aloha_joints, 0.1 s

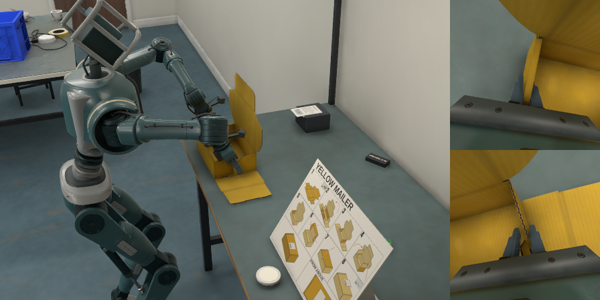R joints 98 37 -121 117 -126 63 96, 466 -148 30, 44 -2 -90, -5 -100 -1, 20. L joints 95 30 -116 111 -121 64 91, 478 94 35, 42 -1 -91, -3 -100 0, 9. Torso joints 371. Base. Camera -84 -1726 1090, 26 82 -51, 94 -33 -4
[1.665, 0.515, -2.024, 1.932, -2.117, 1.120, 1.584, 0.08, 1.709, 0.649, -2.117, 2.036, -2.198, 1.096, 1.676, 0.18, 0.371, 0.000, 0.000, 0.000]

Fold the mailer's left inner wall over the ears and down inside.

[1.649, 0.527, -2.034, 1.918, -2.135, 1.089, 1.569, 0.00, 1.766, 0.669, -2.080, 2.076, -2.147, 1.152, 1.666, 0.22, 0.370, 0.000, 0.000, 0.000]
